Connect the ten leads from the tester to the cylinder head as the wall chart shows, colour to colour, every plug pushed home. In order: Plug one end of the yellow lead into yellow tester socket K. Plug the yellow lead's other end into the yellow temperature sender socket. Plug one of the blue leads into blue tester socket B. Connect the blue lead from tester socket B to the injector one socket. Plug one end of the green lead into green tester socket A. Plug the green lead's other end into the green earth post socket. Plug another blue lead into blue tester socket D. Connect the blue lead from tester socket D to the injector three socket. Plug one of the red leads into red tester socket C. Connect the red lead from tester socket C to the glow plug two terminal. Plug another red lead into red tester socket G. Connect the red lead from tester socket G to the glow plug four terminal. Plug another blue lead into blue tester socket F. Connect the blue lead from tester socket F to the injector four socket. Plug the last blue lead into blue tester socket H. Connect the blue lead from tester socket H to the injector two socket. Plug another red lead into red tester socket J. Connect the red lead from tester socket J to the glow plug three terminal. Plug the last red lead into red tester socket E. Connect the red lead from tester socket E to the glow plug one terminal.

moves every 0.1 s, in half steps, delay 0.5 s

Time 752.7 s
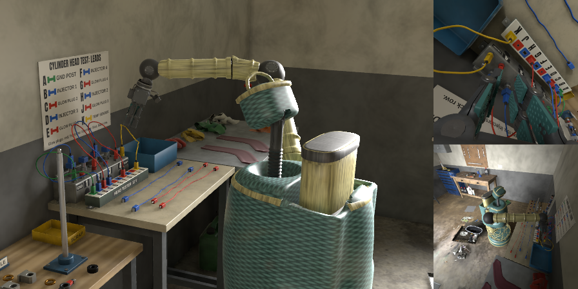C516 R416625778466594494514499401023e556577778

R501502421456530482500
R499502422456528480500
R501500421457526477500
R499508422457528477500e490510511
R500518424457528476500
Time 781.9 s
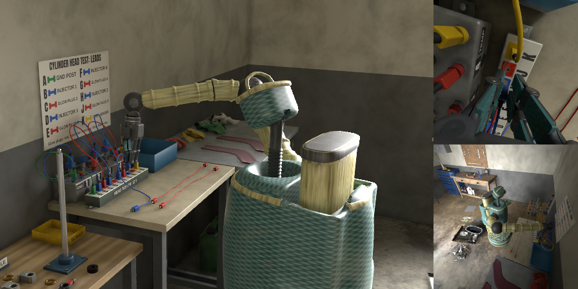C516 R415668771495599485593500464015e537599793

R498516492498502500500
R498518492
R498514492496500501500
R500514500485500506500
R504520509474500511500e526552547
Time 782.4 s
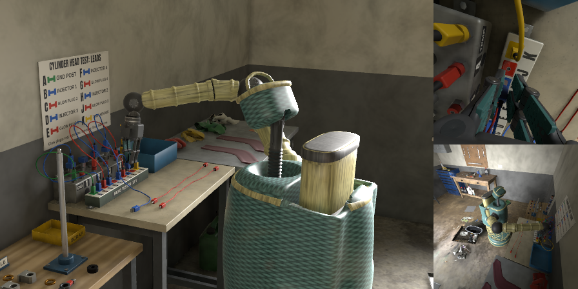C516 R415669771494599485593500464015e537599793

R505526513477500508500e523550542
R504534509490500502500e507530521
R501538504e496514507
R501542504e492506500
R501540506507500494500
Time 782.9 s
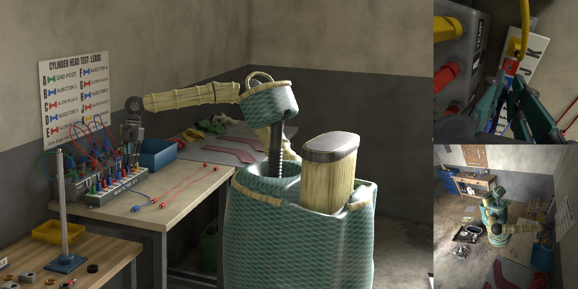C516 R414672770489596473593501463015e540605798

R501534506508500492500
R501522504
R503516505503500497500
R503514505
hold
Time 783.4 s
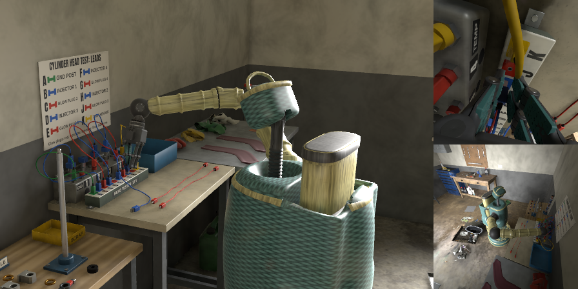C516 R415674771486593467593501463015e542609802

hold
R501506504509500494500
R500500502515500492500
R500500502517500492500
R500504500515500492500
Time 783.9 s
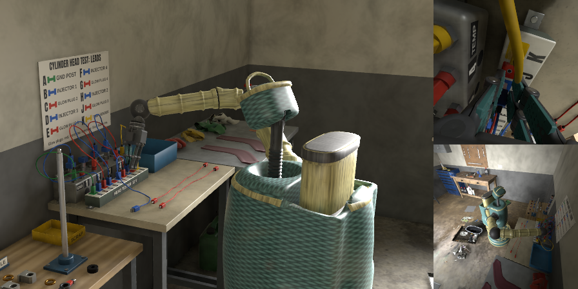C516 R415674771486594467593501463015e542609801

R501508504503500497500
R501512506492500502500
R504514507483500506500
R504516507481500507500
R504516507485500506500
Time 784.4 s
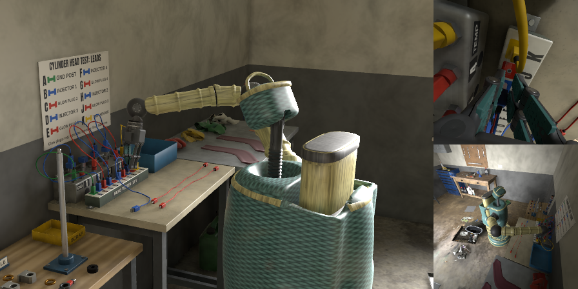C516 R414674770490597476593500463015e539605798

R501516506490500502500
R500516502501500498500
R500518498511500495500
R500524498511500495500
R500530500509500494500
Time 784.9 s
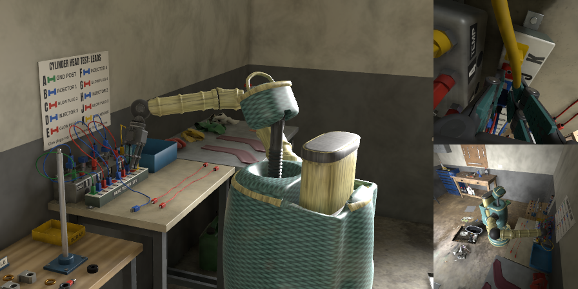C516 R415674771485592463593500463015e542610802

R500530500513500493500
R500526498518500489500e477482483
R500522500513500493500
R501520504501498496500
R501518506498498499500
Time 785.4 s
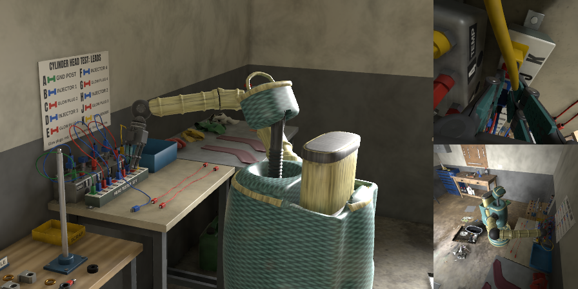C516 R415674771485592464593501463015e543610803

R501518504
hold
hold
R501512504498500499500
R503506505492500502500
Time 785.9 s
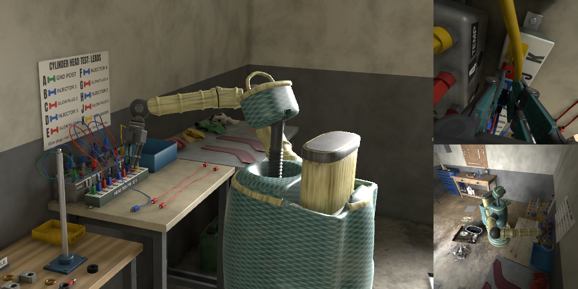C516 R415674771487594468593500463015e541608801

R504508507490500502500
R501510504492500502500
R500510500501500498500
R498510499511500495500
R497510497521500493500
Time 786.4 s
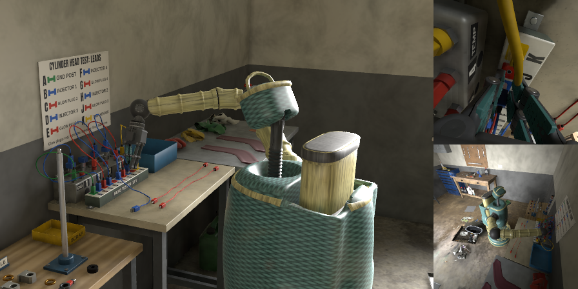C516 R415674771486592464593500463015e542611803

R497508495524500490500
R499508496522500490500
R500510498515500492500
R500514502503500497500
R503520503494500501500
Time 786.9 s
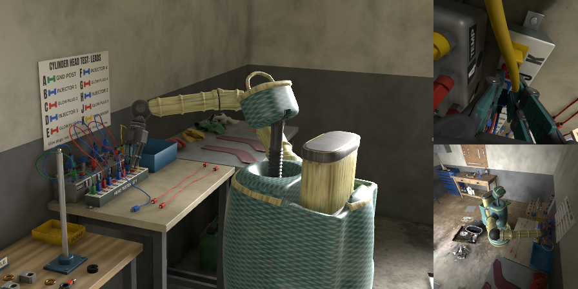C516 R415674771486593465593500463015e542611803

R501528506486500503500
R501534506484500504500
R500532502500500498500
R500528498515500492500
R500522498513500493500
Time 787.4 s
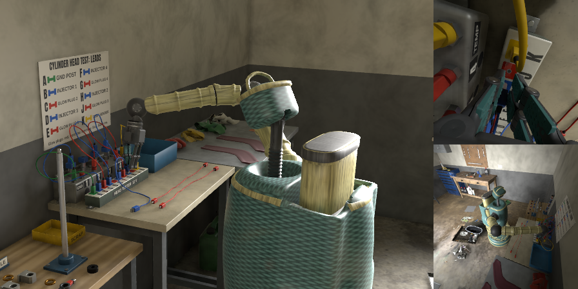C516 R415674771489596474593501463015e540605799

R501520504500500498500e497512505
R503518505e500518510
Re495506503
hold
hold
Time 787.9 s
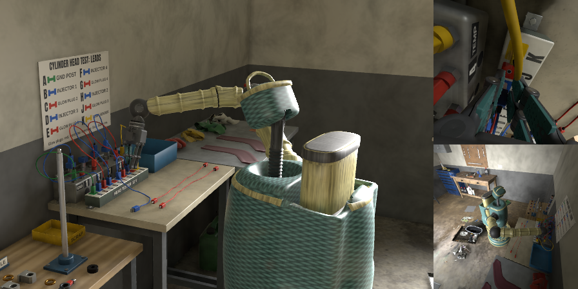C516 R415674771487595471593501463015e541607800

R504488501
R508464500
R505462497
R501484496
R498500499
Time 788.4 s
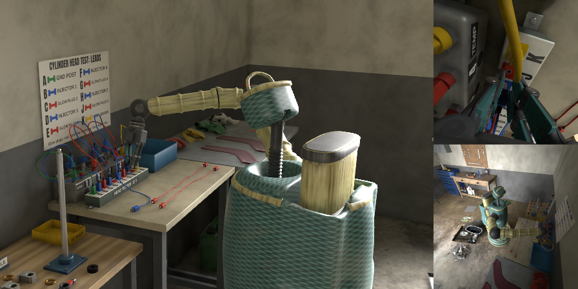C516 R415674771486594468593501463015e541609801

hold
hold
hold
R500498500
R506480499
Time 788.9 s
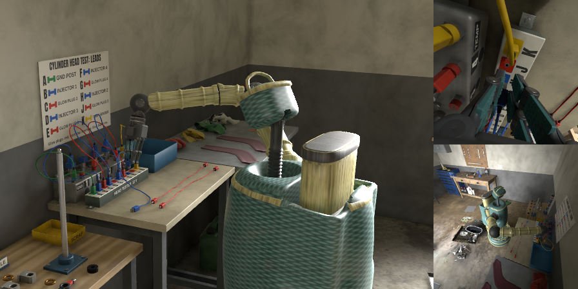C516 R416669771488595470593500463015e542606800

R517460496
R548448492505498497500
R576448490513498493500e562468491
R585454487526500488500
R584462490541500482500
R581466493548500478500
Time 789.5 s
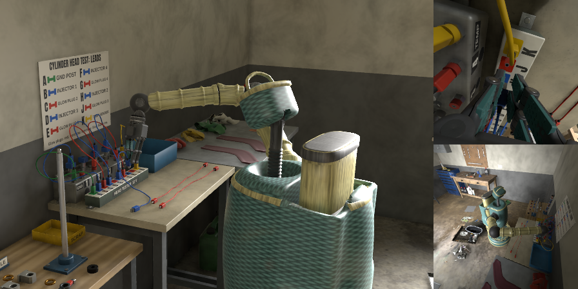C516 R417666771488594469593500463015e544604799

R582470498550500477500
R581486519550500477500e529444450
R575504537550500477500
R562522553548502478500
R552534559551502479500
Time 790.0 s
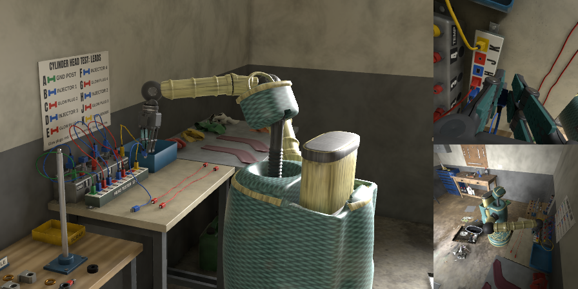C516 R434655769495599487593500463015e556594794

R544538563551500479500e484474467
R543540566551500479500e476478471
R543542568549500480500e468480471
R542542564551500479500e459482469
R541548558551500479500e445486470
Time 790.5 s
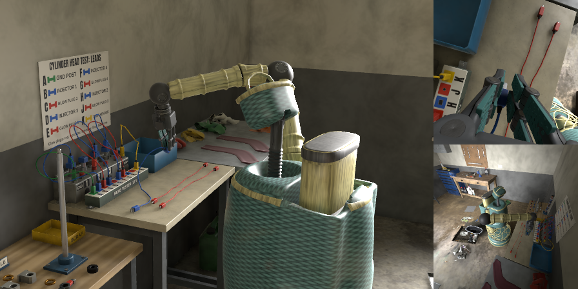C516 R456654778515592536593500462015e563578779

R535556551549500480500e425494471
R523564536545500481500e405504474
R513568518537500485500e398516480
R504562507522500490500e420520491
R502548501507500496513e453518503
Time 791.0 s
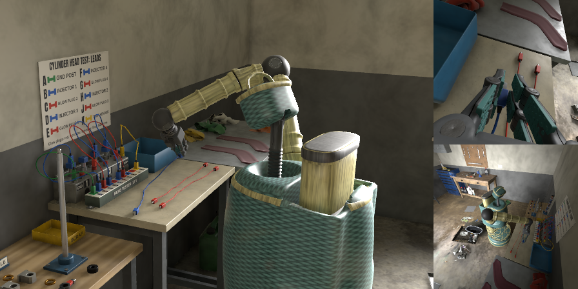C516 R467664794528567569593500462015e557574773

R502524500
R500510498
hold
R500496500
R500474500
